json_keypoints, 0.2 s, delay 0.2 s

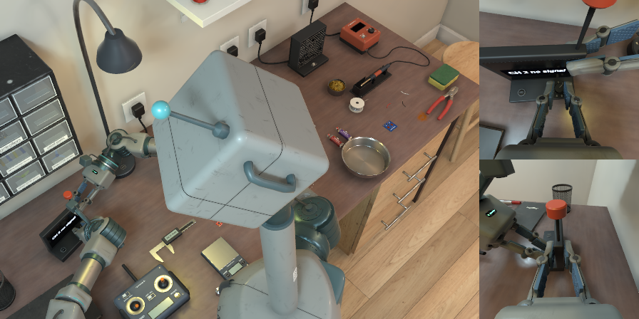R 686 -108 84, 11 93 -35, 99 -11 1, 16. L 651 -77 43, 70 -15 -70, -21 -98 1, 17. Base. Camera -76 373 1371, 28 -53 -80, -88 -48 1
{"right": {"points": [673.3, -219.8, 125.1, 668.3, -106.0, 83.4, 703.6, -109.8, 83.7]}, "left": {"points": [567.8, -58.5, 127.1, 647.6, -94.9, 43.1, 655.3, -58.5, 42.9]}, "base": [0.0, 0.0, 0.000]}

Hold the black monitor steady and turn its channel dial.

{"right": {"points": [673.4, -220.8, 125.3, 671.0, -107.5, 83.1, 700.8, -110.7, 83.5]}, "left": {"points": [578.3, -32.1, 127.1, 645.4, -88.3, 43.5, 660.7, -60.6, 43.2]}, "base": [0.0, 0.1, 0.000]}
